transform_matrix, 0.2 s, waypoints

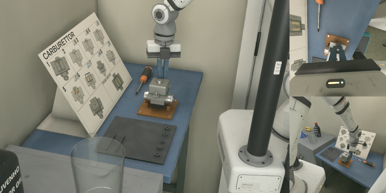R 315 397 103, 0 0 -100, 12 -99 0, 8. Base. Camera -892 428 699, 87 2 -49, 3 -100 2
matrix: 0.992 0.125 0.000 0.315 0.125 -0.992 0.002 0.397 0.000 -0.002 -1.000 0.103; gripper: 0.008
base: 0.000 0.000 0.000

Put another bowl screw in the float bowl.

matrix: 0.992 0.125 0.000 0.314 0.125 -0.992 0.002 0.397 0.000 -0.002 -1.000 0.099; gripper: 0.000
